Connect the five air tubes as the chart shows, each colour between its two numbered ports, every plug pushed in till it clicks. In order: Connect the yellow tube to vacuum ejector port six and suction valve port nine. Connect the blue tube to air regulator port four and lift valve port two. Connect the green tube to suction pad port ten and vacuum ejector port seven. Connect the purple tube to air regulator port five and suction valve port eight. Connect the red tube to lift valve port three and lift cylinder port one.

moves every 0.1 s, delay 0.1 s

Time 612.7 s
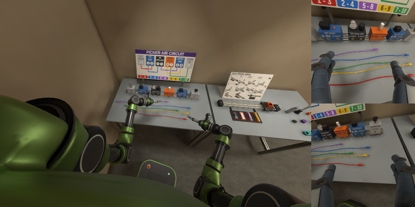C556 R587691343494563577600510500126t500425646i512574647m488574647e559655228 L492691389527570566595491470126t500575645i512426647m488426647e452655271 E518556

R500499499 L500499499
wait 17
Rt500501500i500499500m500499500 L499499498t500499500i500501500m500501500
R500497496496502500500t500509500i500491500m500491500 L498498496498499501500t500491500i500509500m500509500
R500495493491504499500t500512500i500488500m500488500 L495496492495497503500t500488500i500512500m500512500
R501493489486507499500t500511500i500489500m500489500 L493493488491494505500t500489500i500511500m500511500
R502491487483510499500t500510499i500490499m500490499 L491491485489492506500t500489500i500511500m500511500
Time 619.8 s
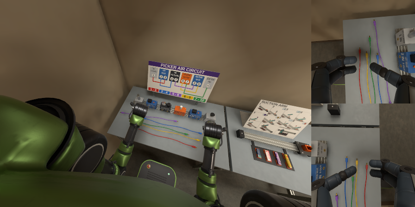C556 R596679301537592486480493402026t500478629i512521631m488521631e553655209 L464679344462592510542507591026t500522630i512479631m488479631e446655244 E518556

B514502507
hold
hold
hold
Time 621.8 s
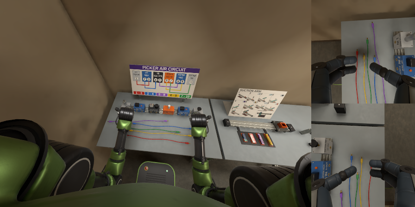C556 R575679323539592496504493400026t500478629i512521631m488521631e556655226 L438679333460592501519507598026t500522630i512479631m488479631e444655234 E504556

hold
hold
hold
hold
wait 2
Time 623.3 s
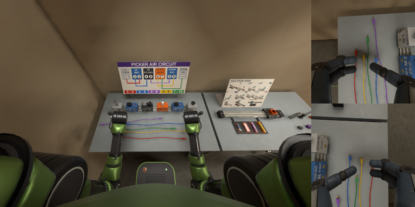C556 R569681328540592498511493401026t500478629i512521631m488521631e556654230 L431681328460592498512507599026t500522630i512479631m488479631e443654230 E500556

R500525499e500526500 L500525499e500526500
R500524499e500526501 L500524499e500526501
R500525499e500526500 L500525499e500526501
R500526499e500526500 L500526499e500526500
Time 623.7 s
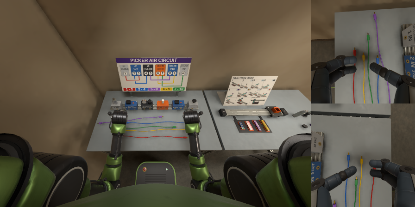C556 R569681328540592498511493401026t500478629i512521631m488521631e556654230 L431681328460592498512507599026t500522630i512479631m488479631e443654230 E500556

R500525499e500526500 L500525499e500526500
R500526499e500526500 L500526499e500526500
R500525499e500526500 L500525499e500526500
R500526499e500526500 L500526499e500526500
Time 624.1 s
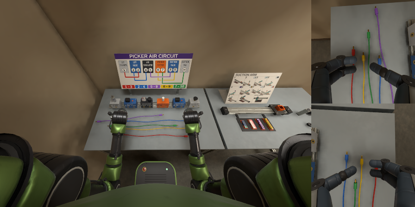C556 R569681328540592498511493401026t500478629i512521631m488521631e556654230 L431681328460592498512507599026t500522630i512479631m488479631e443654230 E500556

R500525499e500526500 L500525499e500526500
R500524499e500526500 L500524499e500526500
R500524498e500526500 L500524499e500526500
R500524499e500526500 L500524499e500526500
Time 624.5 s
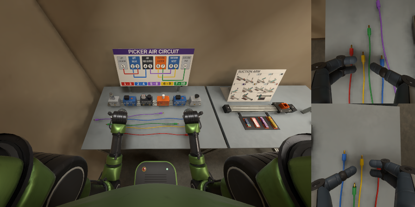C556 R569681328540592498511493401026t500478629i512521631m488521631e556654230 L431681328460592498512507599026t500522630i512479631m488479631e443654230 E500556

R500525499e500526500 L500525498e500526500
R500524499e500526501 L500524498e500526500
R500521499e500526501 L500521499e500526501
R500515499e500522502 L500516499e500523502
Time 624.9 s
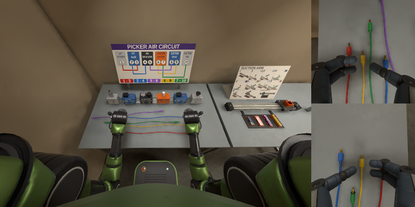C556 R569681328540592498511493401026t500478629i512521631m488521631e556654230 L431681328460592498512507599026t500522630i512479631m488479631e443654230 E500556

R500509499e500514502 Le500514502
hold
L500500499
hold
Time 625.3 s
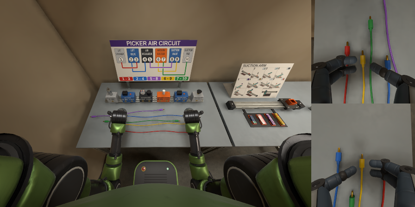C556 R569679328540592498511493401026t500478629i512521631m488521631e556655230 L431679328460592498512507599026t500522630i512479631m488479631e443655230 E500556

hold
hold
R500506499
R500514498
R500523498
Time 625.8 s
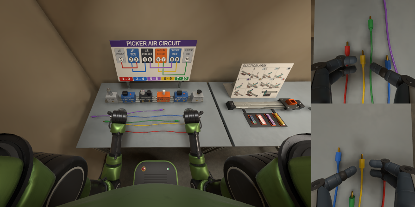C556 R569680328539592498511493401026t500478629i512521631m488521631e556655230 L431679328460592498512507599026t500522630i512479631m488479631e443655230 E500556

R500528498
R500526499
R500520499
R500512499
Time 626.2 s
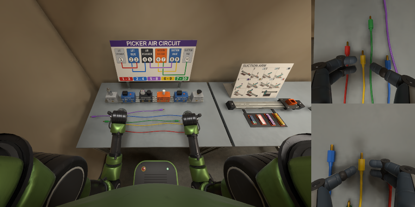C556 R569689328540592498511493401026t500478629i512521631m488521631e556655228 L431679328460592498512507599026t500522630i512479631m488479631e443655230 E500556

hold
hold
hold
Rt500505500i500495500m500496500
hold
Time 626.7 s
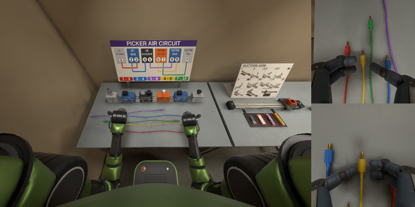C556 R569691328540592498511493401026t500478629i512521631m488521630e556655227 L431679328460592498512507599026t500522630i512479631m488479631e443655230 E500556

Ri500495500m500496501
Rt500504500i500495500m500496501
Rt500504500i500495500m500496501
Rt500504500i500495500m500496501
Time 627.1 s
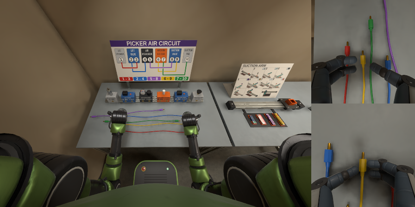C556 R569691328539592498511493401016t500483629i512515631m488517630e556655227 L431679328460592498512507599026t500522630i512479631m488479631e443655230 E500556

Rt500500501i500498500m500496501
Rt500499500i500500499m500496501
Ri500501499m500496501
Rt500503498i500497498m500499500
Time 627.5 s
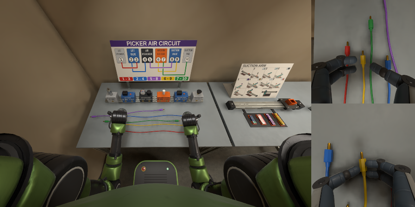C556 R569691328539592498511493401010t500485629i512513631m488513629e556655227 L431679328460592498512507599026t500522630i512479631m488479631e443655230 E500556

Rt500511493i500491496m500495497
Rt500518488i500486493m500490494
Rt500518488i500485491m500487493
Rt500515490
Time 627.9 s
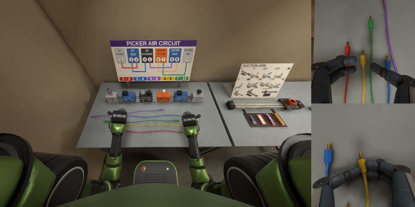C556 R569691328539592498511493401006t500489626i512512631m488512629e556655227 L431679328460592498512507599026t500522630i512479631m488479631e443655230 E500556

hold
Rt500514491
hold
hold
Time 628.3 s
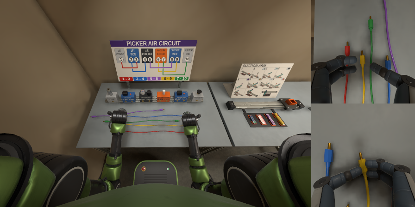C556 R569691328539592498511493401006t500490626i512512631m488513629e556655227 L431679328460592498512507599026t500522630i512479631m488479631e443655230 E500556

hold
hold
hold
hold
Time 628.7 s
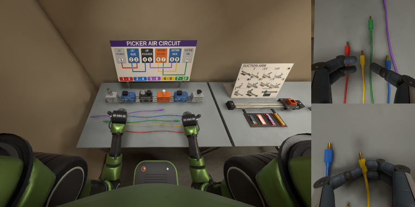C556 R569691328539592498511493401006t500490626i512512631m488513629e556655227 L431679328460592498512507599026t500522630i512479631m488479631e443655230 E500556

R501500499 L500498499
R501497499 L501497499
R506490499 L505496499500502500500
R511483499t500513492i500485491m500488493 L511497498500504500500
R519481499t500510495i500488493m500490495 L518496497500506500500
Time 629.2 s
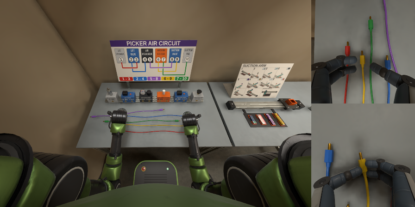C556 R569690328539592498511493401006t500490626i512512631m488512630e556655227 L431678328460592498512507599026t500522630i512479631m488479631e443655230 E500556

R522485499t500509495m500491495 L521495496500507500500
R518492499 L517495497
L509497498500503500500
hold
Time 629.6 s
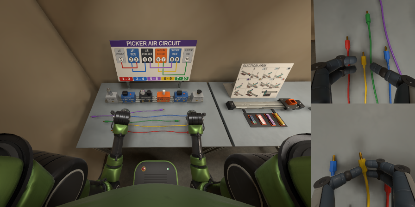C556 R576685328539592498511493401006t500490626i512512631m488512630e555655228 L437677327460592501520507598026t500522630i512479631m488479631e442655230 E500556

R500499499
hold
L500499499
hold
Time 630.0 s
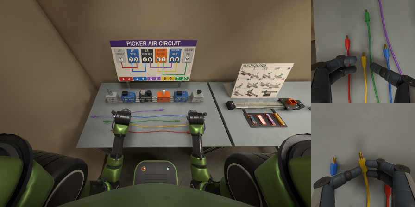C556 R576685328539592498511493401006t500490626i512512631m488512630e554655228 L438677327460592502520507598026t500522630i512479631m488479631e442655230 E500556

R500499498
L500498499
hold
hold
hold
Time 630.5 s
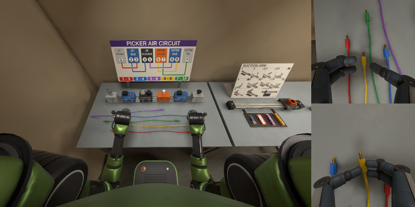C556 R576685328540592498511493401006t500490626i512512631m488512630e554655228 L438677327460592502520507598026t500522630i512479631m488479631e442655230 E500556

L501505499t500496500i500505500m500505500
L502512499t500495500
L502519499t500495500i500505500m500505500
L502524499t500497499i500502499m500502499
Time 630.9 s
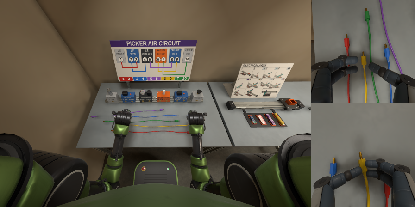C556 R576685328540592498511493401006t500490626i512512631m488512630e554655228 L438679327460592502520507598019t500519630i512483631m488483631e442655229 E500556

L501526500500501500500t500493496i500506497m500506497
L501527499t500499500i500501500m500501500
L501522499
L501517499
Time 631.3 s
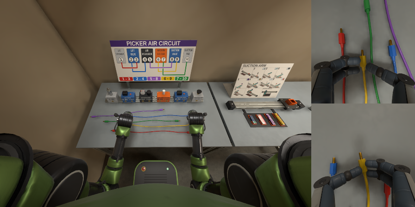C556 R576685328540592498511493401006t500490626i512512631m488512630e554655228 L439688327460592501521508598011t500515628i512486630m488486630e442654227 E500556

L500509499
L500504499
hold
hold
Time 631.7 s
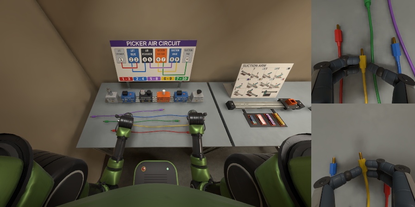C556 R576685328540592498511493401006t500490626i512512631m488512630e554655228 L439691328460592502521507598013t500516629i512485631m488485630e441654226 E500556

Lt500496501i500505500m500504501
hold
Lt500500501i500501500m500504501
Li500500499m500504500
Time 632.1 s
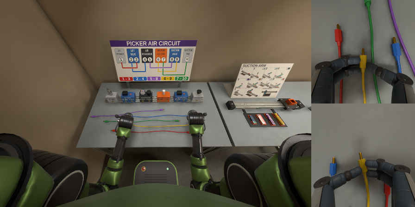C556 R576685328540592498511493401006t500490626i512512631m488512630e554655228 L439691328460592502521507598010t500514630i512486632m488488630e441654226 E500556

Lt500495497i500505497m500502499
Lt500487492i500510495m500507496
Lt500481487i500515492m500512493
Lt500481486i500516491m500514492
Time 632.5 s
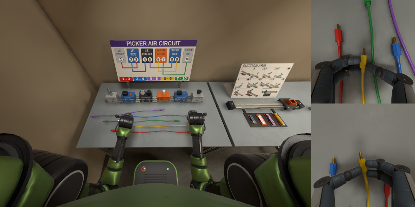C556 R576685328540592498511493401006t500490626i512512631m488512630e554655228 L439691328460592502521507597007t500512628i512487631m488489630e441654226 E500556

Lt500483488m500514492
Lt500485490
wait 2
R500496499 L499498499
R500492499 L499493499
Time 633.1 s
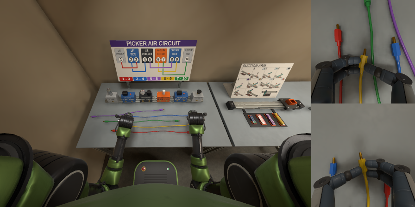C556 R576685328540592498511493401006t500490626i512512631m488512630e554655228 L439691328460592502521507597005t500510626i512487631m488488630e441654226 E500556

R499484499 L500482499
R498478500 L502470499501501500500t500488494i500514492m500512493
R497468500500497501500 L507455500501503499500t500490495i500512493m500510494
R496461501500494501500 L511446501501505499500
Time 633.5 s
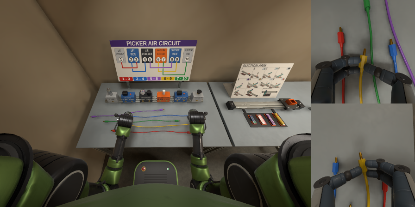C556 R576680328540592498511493401006t500490626i512512631m488512630e555655229 L439686328460592502521507597005t500509626i512487631m488488631e442654227 E500556

R494455503501489502500 L517441503501510498500t500489494i500513492m500512493
R493454505501486503500 L523444505501513497500t500488492i500515491m500513492
R492459507501482503500 L529452507501517496500t500486491i500516490m500514491
R491465509502480504500 L534462509501519496500t500485490i500517490m500515490
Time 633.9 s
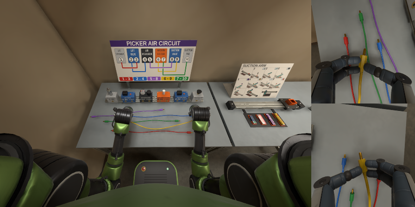C556 R574666329538593503522495403006t500490626i512512631m488512630e554655234 L444667329463593507531505595005t500509626i512487632m488488631e442655234 E500556

R491474510502478504500 L539473511501520496500
R491481512502478505500t500510494m500490494 L543481512501520496500t500487491i500516490m500514491
R491487513501478504500t500512493i500486492m500488494 L546487513501520496500t500488493i500514491m500513492
R491491514502479504500t500514491i500485490m500487492 L548491514501520495500t500490494i500513492m500511493
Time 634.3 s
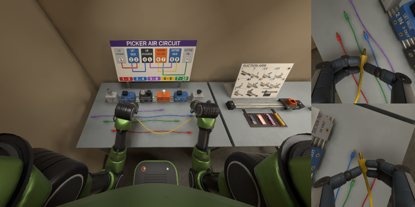C556 R571656333531594514545498411006t500490626i512512631m488512630e555656241 L457656333469594516552502585005t500509626i512487632m488488631e445656243 E500556

R491494514502479504500t500511494i500487493m500489494 L549494515502520495500t500490495i500513493
R491496515502478505500t500510495i500488493m500490494 L551497516502520495500t500488493i500514492m500513492
R491499516502478505500 L551499516502520495500t500487491i500515490m500514491
R491501516502478505500t500511494i500487492m500489494 L551501517502521495500t500485489i500517489m500515490
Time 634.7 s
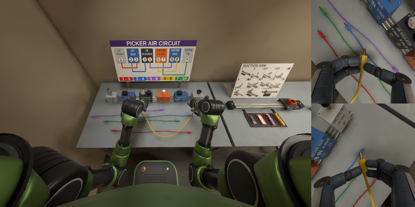C556 R568654338522595523566502425005t500490626i512512631m488512630e556655246 L474654338479595524571498571005t500509626i512487632m488488631e448655249 E500556

R491505517502478504500t500510494i500487493m500490494 L550505518502521495500t500485490
R491509519502478504500i500488493 L548509520502521495500
R492516521502478504500 L545515522502520495500
R493522524502479505500 L541522524502520495500
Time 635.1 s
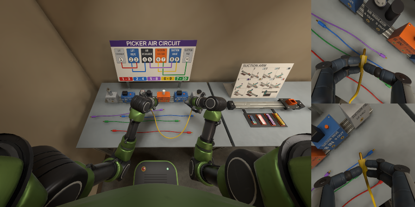C556 R564656344511595529584507446005t500490626i512512632m488513630e557655251 L492656345490595530586493551005t500509626i512487632m488488631e451654256 E500556

R494531526502479505500 L536531526502520495500
R494538528502479504500 L531539528502520495500
R495545529502480504500 L523546530501518495500
R497548529502483503500t500512493i500486491m500488493 L516549529501516496500
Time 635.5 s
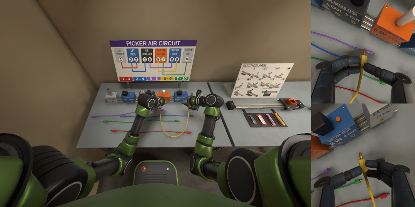C556 R562665354498595532594513469005t500490626i512512632m488513630e559654256 L506665353502595532595488529005t500509626i512487632m488488631e454653261 E500556

R498543524501487503500t500513491i500485490m500487492 L508544525501512496500
R499533517501491502500t500515490i500483489m500486491 L503534518502508497500
R499519508 L499520510501504498500
Lt500487491i500516490m500514491
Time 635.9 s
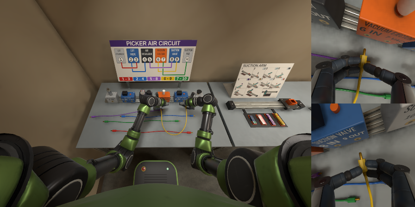C556 R561681362489594532598517486005t500490626i512512632m488512630e561653261 L511680362511594532598484514005t500509626i512487632m488488631e454652265 E500556

Rt500512493i500486491m500488493 Lt500490494i500513492m500512493
Rt500510495i500488493m500490495 Lm500511493
L499500499
Rm500490494
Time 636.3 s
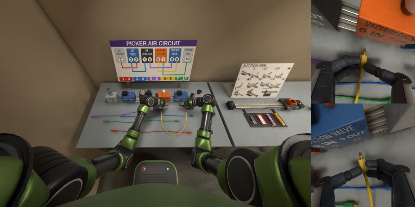C556 R561683363488594532598517487005t500490626i512512632m488513630e561653262 L511682364512594532598483512005t500509626i512487632m488488631e454652265 E500556

hold
R499499500 L499500499
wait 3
R499499507 L498499506502503500500
R499499514500501499500 L498498513503506500500
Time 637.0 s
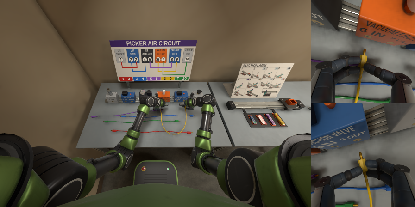C556 R561683364488594532598517487005t500490626i512513632m488513631e561653262 L511683364512594532598483512005t500509626i512487632m488488631e454652265 E500556

R499499517 L498497516503505500500
R499500515 L499498514
R500499512 L499498511
R500499509 L500499510
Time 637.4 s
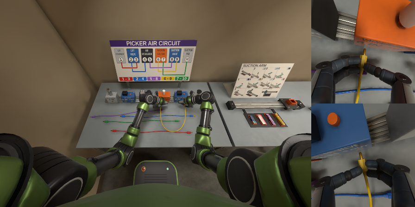C556 R561683369489594532598516486005t500490626i512513632m488513631e562652266 L510682369514593534598483507005t500509626i512487632m488488631e455651268 E500556

R500498509 L500499509
R499499510 L500499510
R499499512t500511493i500486492m500489493 L499499511t500489494m500512493
R500499513t500513492i500485491m500487493 L499500513t500488492i500515491m500513491
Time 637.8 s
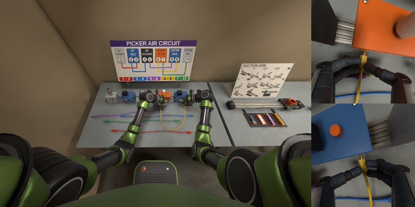C556 R561683373489594532598516486005t500490626i512513632m488513631e562651270 L510682372514593534598483507005t500509626i512487632m488488631e456650272 E500556

R500499513t500514491i500484490m500486492 L499500513t500486491i500516490m500515491
R500499513t500515490i500483489m500485491 L499500513t500485490i500517490m500516490
L499500512501500500500
hold
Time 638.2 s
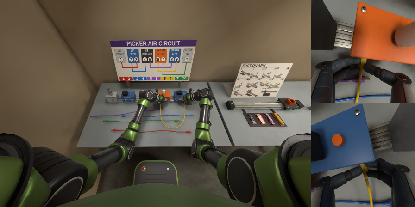C556 R561683376489594532598516486005t500490626i512513632m488513631e563650274 L510682376514593534598483507004t500509626i512486632m488488631e456649276 E500556

R500499505 L499499505
R500499502 L499499502
R500499499 L499499499
R500499497 L499499497
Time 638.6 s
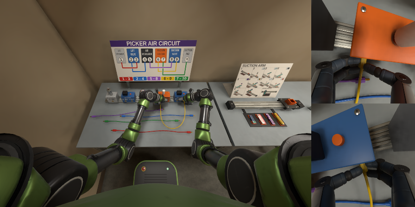C556 R561683375489594532598516486005t500490626i512513632m488513631e563650274 L510682375514593535598483507004t500509626i512486632m488488631e456649275 E500556

hold
hold
hold
Rt500513491i500485490m500487492 Lt500488492i500515491m500513491
Rt500503497i500494494m500495496 Lt500497498i500506495m500505495
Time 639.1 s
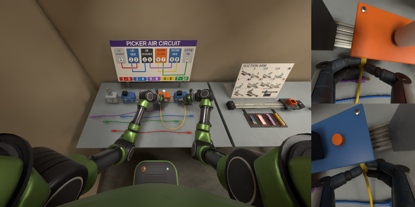C556 R561683374489594532598516486005t500490626i512513632m488513631e563650271 L510682374514593535598483506004t500509626i512487632m488488632e456649273 E500556

Rt500492502i500505498m500505499 Lt500509502i500496498m500495498
Rt500488503i500509499m500508500 Lt500513504i500492499m500491499
Rt500487505i500510500m500509501 L499499498t500514504i500491500m500490500
Rt500491503i500506501m500506501 Li500494501m500493501
Rt500497501i500502500 Lt500503500m500498500
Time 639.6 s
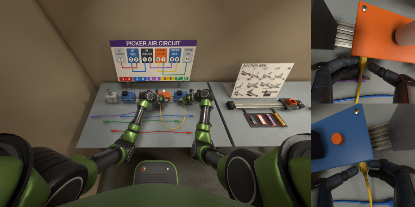C556 R561683374489594532598516486022t500480629i512519631m488519630e563650271 L510682373514593535598483507022t500520629i512481630m488481630e456649273 E500556

hold
R500493496500501500500 L498494496500499500500t500499500
R500482491500502500500 L496483491500498500500
R501471484500506499500t500501500 L488473484499494501500
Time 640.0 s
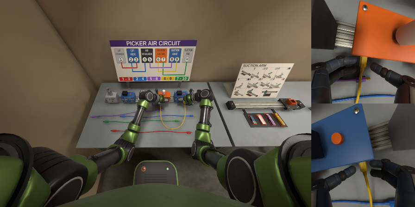C556 R561683373489594532598516486027t500477630i512521631m488522631e563650271 L510682373514593535598483507027t500523629i512479631m488479631e456649273 E500556

R502465478499512498500 L477467478499488502500
R503468476499518497500m500499500 L467470476498483503500
R504475477498521496500 L461476478498480504500
R505483481498522496500 L459484481498479504500
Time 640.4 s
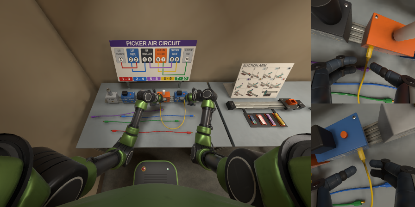C556 R562672367494594533596514475027t500478630i512521631m488522631e561652266 L504672367508593535597485518027t500523630i512479631m488479630e454651267 E500556

R505489484498522496500 L459491483498478504500
R505494485498522496500 L460494485498478504500
R505496486498521496500 L460497486498478504500
R506498486498521496500 L459498486498479504500
